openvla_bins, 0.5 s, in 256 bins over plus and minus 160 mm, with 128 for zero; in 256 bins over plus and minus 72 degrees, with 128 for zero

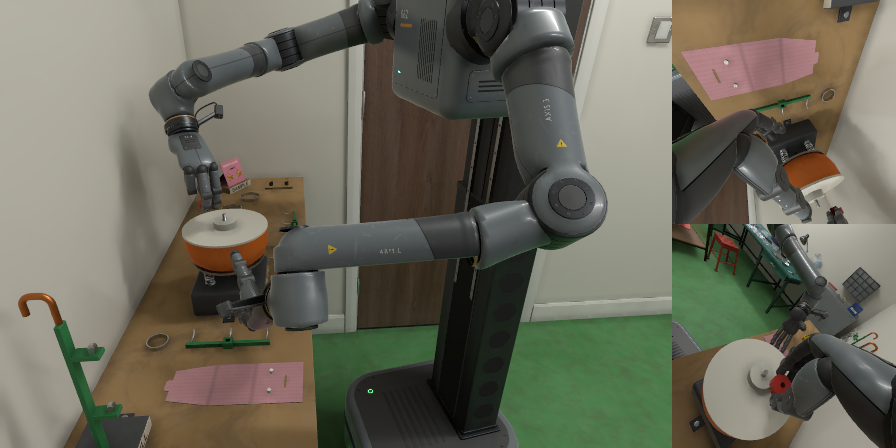R -260 -49 880, 0 90 44, 50 38 -77, 25, tips 17 25 123, 25 66 125, 6 66 124, -14 43 56. L -166 105 753, -54 -46 71, 1 -84 -54, 96, tips 17 13 122, 29 -106 123, 6 -107 124, -18 -107 121. Base. Camera 579, 0 -90 -44

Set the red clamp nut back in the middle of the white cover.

145 133 119 128 63 96 28 128 128 128 128 128 128 128 128 128 128 128 128 128 128 128 128 128 128 255 128 128 128 128 128 128 128 128 128 128 128 128 128 128 128
